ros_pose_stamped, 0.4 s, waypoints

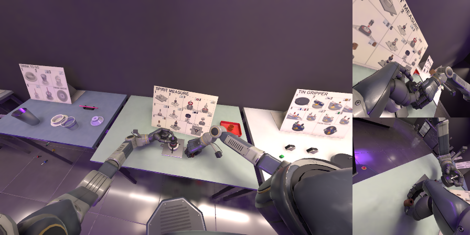R 387 -159 20, 0 0 -100, -2 100 0, 23, tips 15 27 124, 23 66 125, 6 64 126, -10 41 66, -21 39 60. L 473 -35 110, -54 -84 0, -84 54 0, 21, tips 17 -20 124, 16 -67 123, 7 -45 63, -10 -43 56, -22 -41 51. Base. Head -9 50. Camera 111 -13 730, 64 -10 -77, -15 -99 0
right_pose: {position: {x: 0.3869, y: -0.1590, z: 0.0199}, orientation: {x: -0.008, y: 1.000, z: 0.001, w: 0.000}}
right_gripper: {position: 0.0229}
right_thumb: {thumb_x: 0.0150, thumb_y: 0.0274, thumb_z: 0.1244}
right_index: {index_x: 0.0235, index_y: 0.0664, index_z: 0.1251}
right_middle: {middle_x: 0.0062, middle_y: 0.0643, middle_z: 0.1256}
right_ring: {ring_x: -0.0097, ring_y: 0.0406, ring_z: 0.0660}
right_little: {little_x: -0.0212, little_y: 0.0390, little_z: 0.0596}
left_pose: {position: {x: 0.4734, y: -0.0353, z: 0.1101}, orientation: {x: 0.339, y: -0.621, z: 0.341, w: 0.619}}
left_gripper: {position: 0.0211}
left_thumb: {thumb_x: 0.0170, thumb_y: -0.0199, thumb_z: 0.1236}
left_index: {index_x: 0.0161, index_y: -0.0670, index_z: 0.1234}
left_middle: {middle_x: 0.0068, middle_y: -0.0449, middle_z: 0.0630}
left_ring: {ring_x: -0.0100, ring_y: -0.0431, ring_z: 0.0561}
left_little: {little_x: -0.0219, little_y: -0.0415, little_z: 0.0513}
base: {forward: 0.0000, left: 0.0000, turn_left: 0.000}
head: {pan: -0.151, tilt: 0.868}

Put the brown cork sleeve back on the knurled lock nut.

right_pose: {position: {x: 0.3870, y: -0.1583, z: 0.0186}, orientation: {x: -0.008, y: 1.000, z: 0.001, w: 0.001}}
right_gripper: {position: 0.0146}
right_thumb: {thumb_x: 0.0151, thumb_y: 0.0285, thumb_z: 0.1244}
right_index: {index_x: 0.0235, index_y: 0.0598, index_z: 0.1251}
right_middle: {middle_x: 0.0062, middle_y: 0.0596, middle_z: 0.1248}
right_ring: {ring_x: -0.0097, ring_y: 0.0404, ring_z: 0.0653}
right_little: {little_x: -0.0210, little_y: 0.0390, little_z: 0.0598}
left_pose: {position: {x: 0.4836, y: 0.0004, z: 0.1102}, orientation: {x: 0.397, y: -0.586, z: 0.397, w: 0.584}}
left_gripper: {position: 0.0403}
left_thumb: {thumb_x: 0.0154, thumb_y: -0.0086, thumb_z: 0.1249}
left_index: {index_x: 0.0154, index_y: -0.0833, index_z: 0.1256}
left_middle: {middle_x: 0.0066, middle_y: -0.0442, middle_z: 0.0729}
left_ring: {ring_x: -0.0100, ring_y: -0.0416, ring_z: 0.0635}
left_little: {little_x: -0.0211, little_y: -0.0391, little_z: 0.0574}
base: {forward: 0.0000, left: -0.0001, turn_left: 0.000}
head: {pan: -0.153, tilt: 0.868}
